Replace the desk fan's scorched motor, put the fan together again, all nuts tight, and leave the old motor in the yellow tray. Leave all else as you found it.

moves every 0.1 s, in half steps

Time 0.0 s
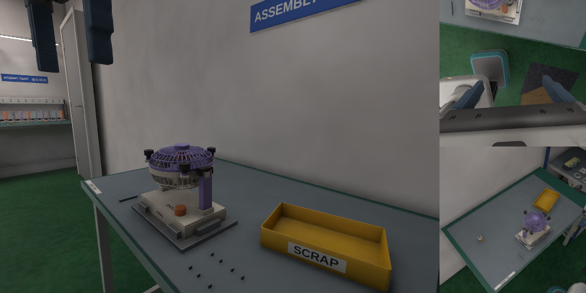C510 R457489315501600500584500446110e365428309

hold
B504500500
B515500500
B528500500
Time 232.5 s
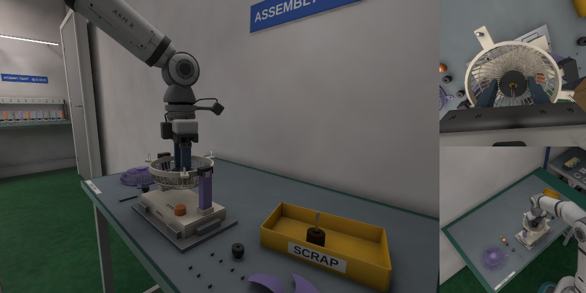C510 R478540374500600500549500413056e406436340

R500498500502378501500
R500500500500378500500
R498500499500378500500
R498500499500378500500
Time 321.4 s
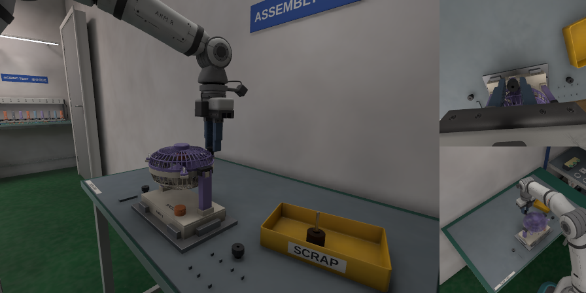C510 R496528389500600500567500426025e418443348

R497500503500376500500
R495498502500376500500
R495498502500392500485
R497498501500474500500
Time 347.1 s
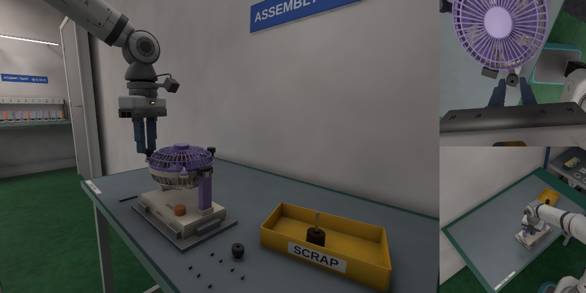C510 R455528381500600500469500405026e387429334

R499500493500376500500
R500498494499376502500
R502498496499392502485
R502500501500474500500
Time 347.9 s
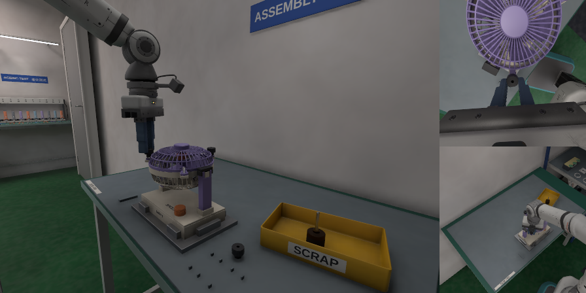C510 R456528381500600500469500405020e386429334

R500500504498624499500
R503500503500624500500
R501500503500608500510
R500500500500526500506
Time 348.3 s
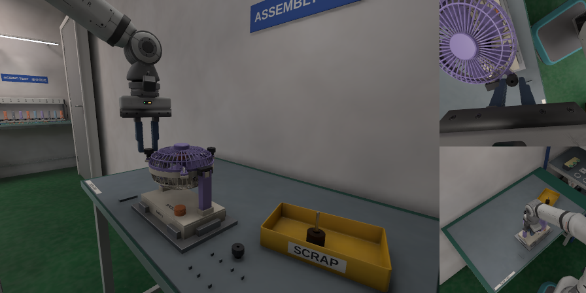C510 R456528382500600500411500455027e387430335

R497500497500434500500
R497500497500386500500
R497500497500376500500
R498500495500376500500
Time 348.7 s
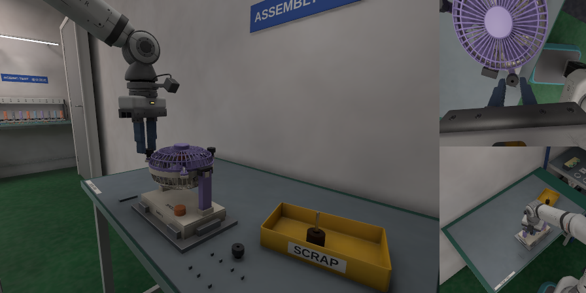C510 R455528381501600500470500405026e387430334

R499498493499376502500
R500498494499376502500
R502500496502392501484
R500500500500476500500
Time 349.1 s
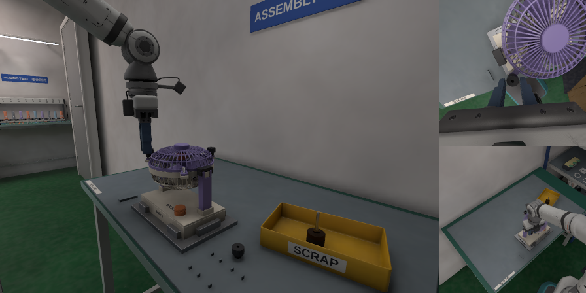C510 R455528380500600500545500411026e386429334

R499500502500566500500
R500500506500614500500
R500500504500624500500
R502500505500624500500
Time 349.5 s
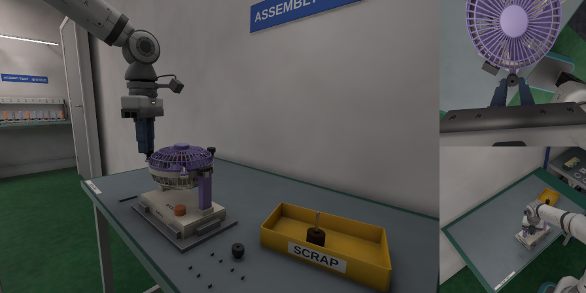C510 R455528381500600500468500405020e386429334

R502500505498624499500
R503500503498624499500
R504500502500608500507
R501500498500524500500
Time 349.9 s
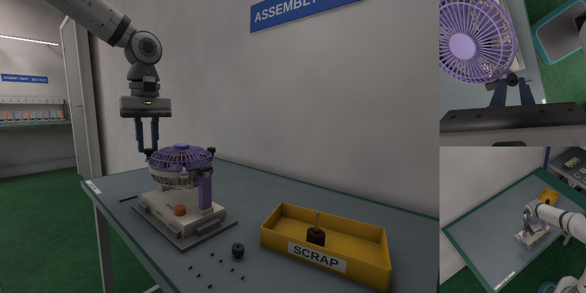C510 R456528382500600500411500455026e387430335

R497500497500434500500
R495500496500386500500
R497500497500376500500
R500500496500376500500
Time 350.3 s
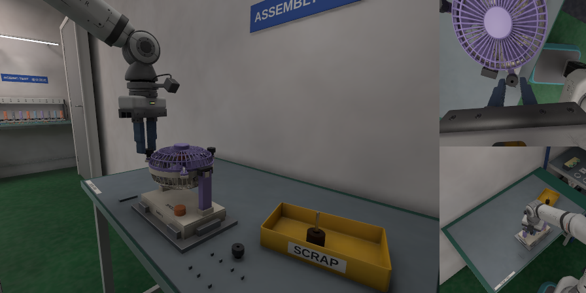C510 R455528381500600500470500405026e387430334

R500500496502376501500
R500498494502376501500
R500498496500392500484
R500500500500474500500
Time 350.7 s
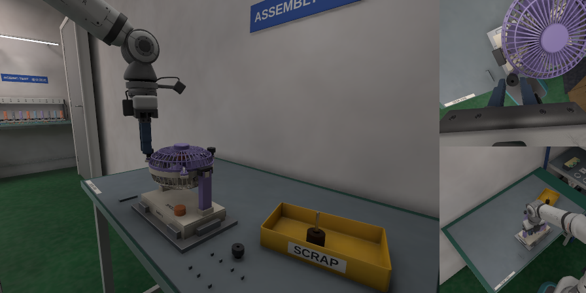C510 R455528380500600500546500411022e386429334

R498500504500566500500
R500500506500614500500
R500500506498624499500
R502500505500626500500
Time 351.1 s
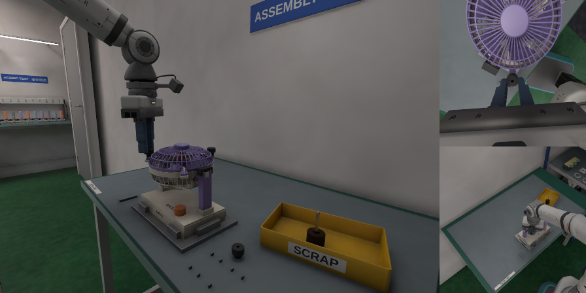C510 R455528381500600500469500405019e386429334

R503500503500626500500
R503500503500624500500
R504500502498608499510
R501500498500524500507
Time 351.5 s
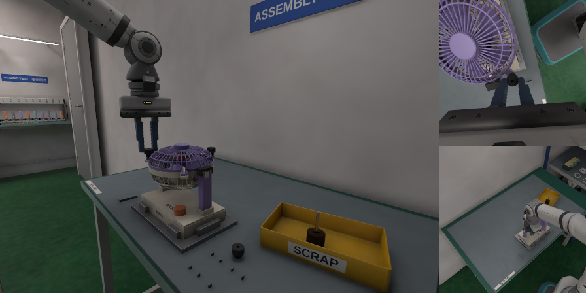C510 R456528382500600500411500455025e387430335

R497500497500434500500
R495500496500386500500
R497500497499376502500
R498500495499376502500
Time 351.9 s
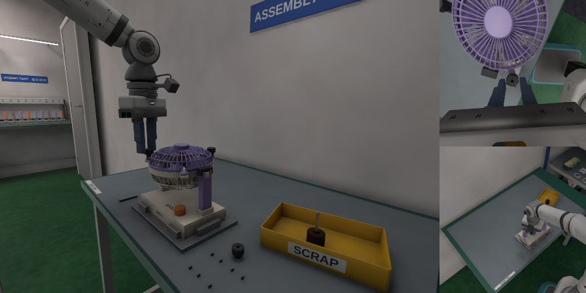C510 R455528381500600500469500405026e387430334

R500500494500376500500
R500500494502376501500
R502500496500392500484
R500500500500474500500
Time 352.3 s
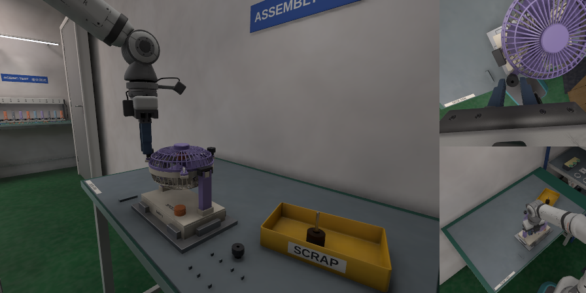C510 R456528380500600500545500411025e386429334

R498498504500566500500
R498498504500614500500
R500498506500624500500
R500498504500624500500
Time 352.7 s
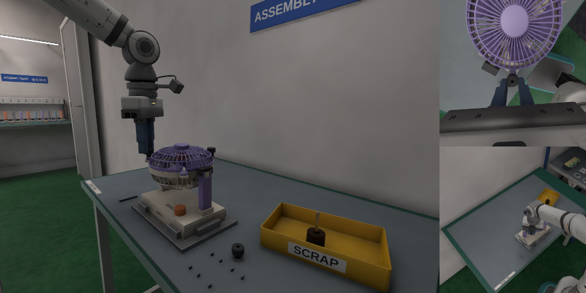C510 R455528381500600500469500405019e386429334

R502498505498626499500
R503498503498626499500
R504498502500616500500
R502498501500574500500
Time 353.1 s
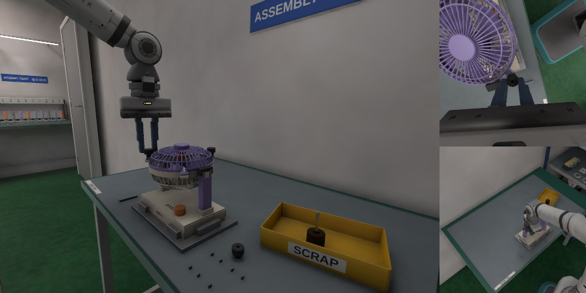C510 R456528382500600500408500460019e387430335

R500498500500530500500
hold
hold
R497498497500450500510
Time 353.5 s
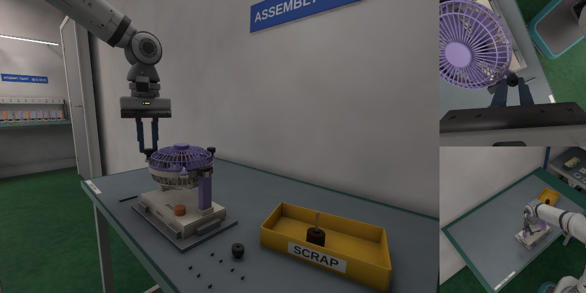C510 R456528382500600500407500463019e387430335

R495498496500400500507
R495498496500376500500
R496500494499376502500
R498502495499376502500
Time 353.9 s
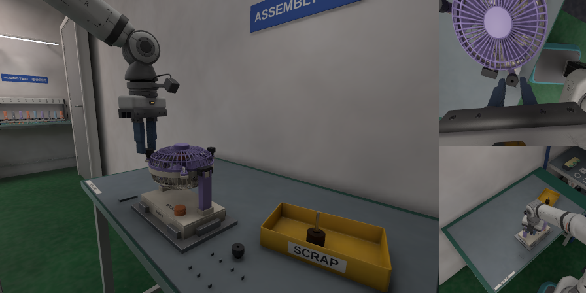C510 R455528381500600500469500405026e387429334

R500500496500376500500
R500500496500376500500
R500500496500392500484
R501500498500474500500
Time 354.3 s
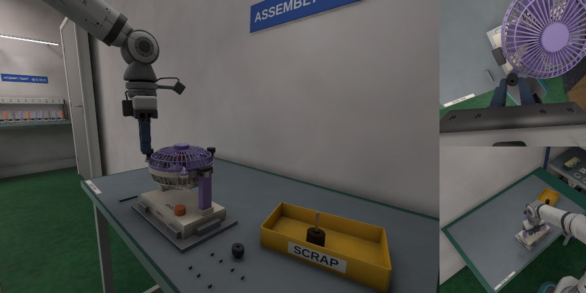C510 R455528380500600500545500411021e386429334

R500498504500566500500
R500500506500614500500
R502500505500624500500
R502500505500624500500
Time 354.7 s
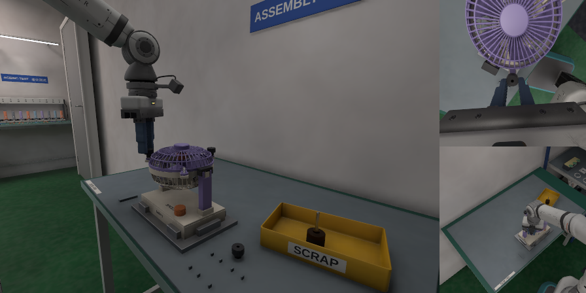C510 R455528381500600500469500405020e386429334

R505500504498624499500
R506500502498624499500
R504500500498608499510
R501500498500526500506
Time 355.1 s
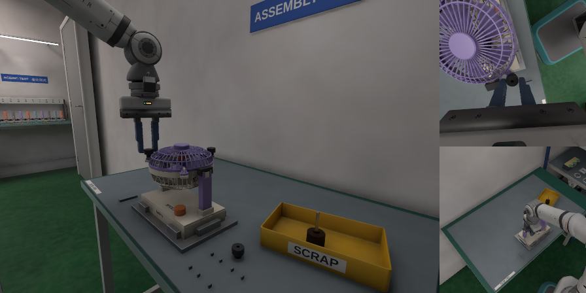C510 R456528382500600500411500455027e387430335

R497498497500434500500
R495498496500386500500
R498500495500376500500
R498500495500376500500
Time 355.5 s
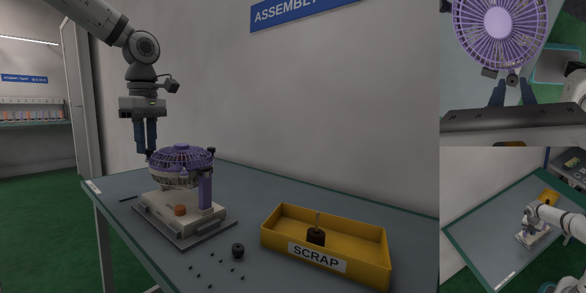C510 R456528381500600500470500405026e387430334

R500500496500376500500
R500500496500376500500
R502500494499392502484
R501500498500476500500
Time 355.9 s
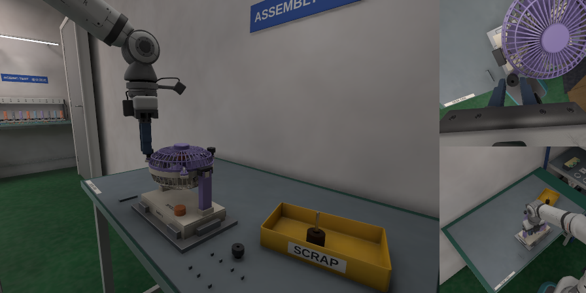C510 R456528380500600500546500411022e386429334

R498500504500566500500
R498500506500614500500
R500500506500624500500
R500500504500624500500
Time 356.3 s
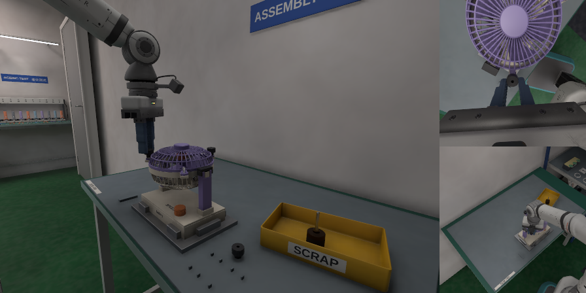C510 R456528381500600500469500405021e386429334

R502500505498624499500
R503500503498624499500
R502500501500608500510
R500500500500526500505
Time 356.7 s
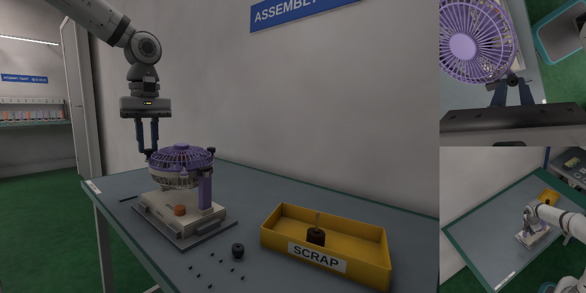C510 R456528382500600500411500455021e387430335

R497500497500434500500
R495500496500386500500
R497500497500376500500
R498500495499376502500
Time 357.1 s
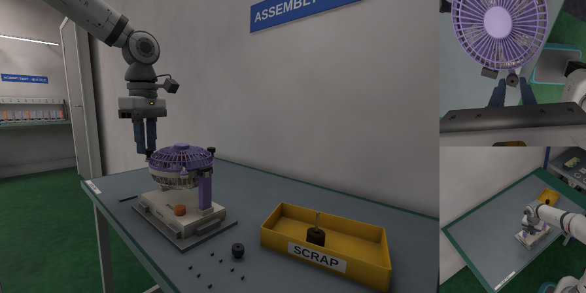C510 R455528381500600500469500405026e387430334

R500500494499376502500
R500498494500376500500
R500498496500392500484
R500500500500474500500
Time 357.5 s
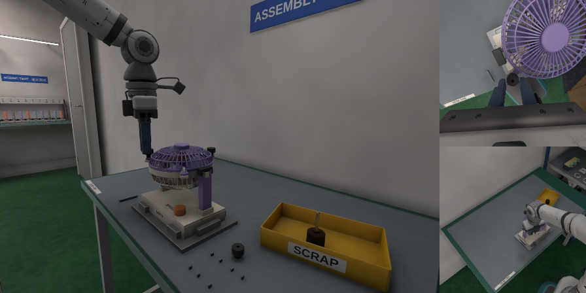C510 R455528380500600500545500411025e386429334

R500500504500566500500
R500500506500614500500
R500500506500624500500
R502500505500624500500
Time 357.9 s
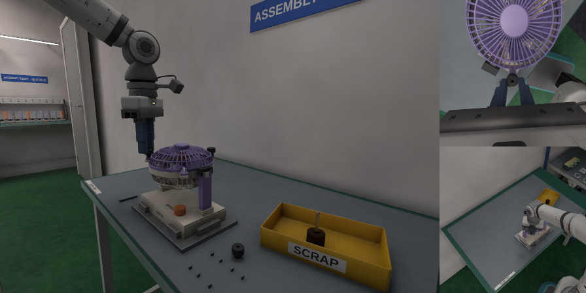C510 R455528381500600500469500405021e387430334

R503500503498624499500
R503500503498624499500
R504500502498608499510
R501500498498526499505
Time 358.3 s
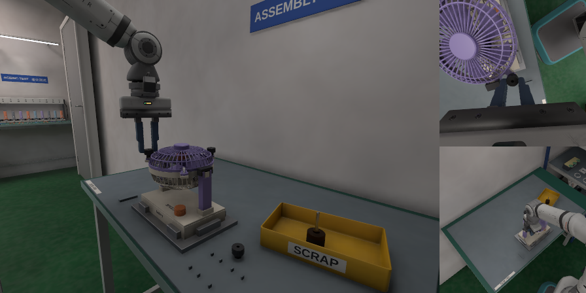C510 R456528382500600500411500455021e387430335

R497500497500434500500
R495500496500386500500
R497500497500376500500
R498500495500376500500
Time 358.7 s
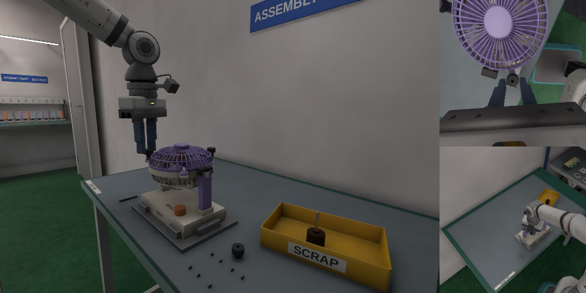C510 R455528381500600500469500405026e387430334

R500500494500376500500
R500500494499376502500
R502500496499392502484
R500500500500474500500
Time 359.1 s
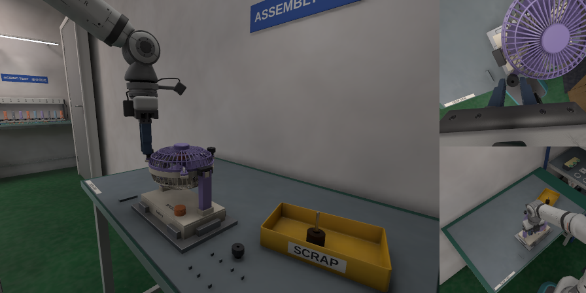C510 R456528380500600500545500411023e387429334

R498498504500566500500
R498498506500614500500
R498498506498624499500
R500498504498626499500
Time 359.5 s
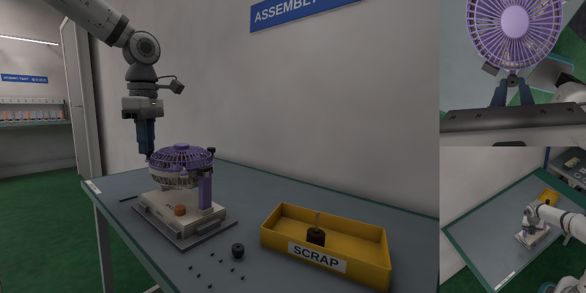C510 R456528381500600500469500405021e387430334

R500498504500626500500
R501498503498626499500
R501498503498608499510
R500498500500524500505
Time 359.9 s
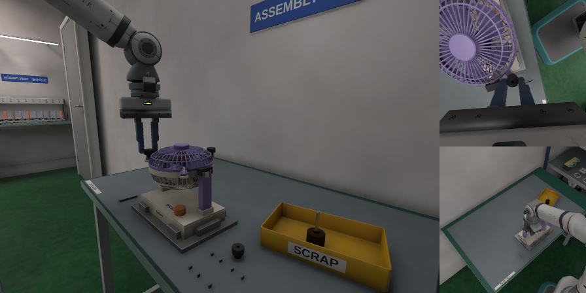C510 R456528382500600500411500455021e387430335

R496498498500434500500
R495500496500386500500
R495500496500376500500
R498500495500376500500
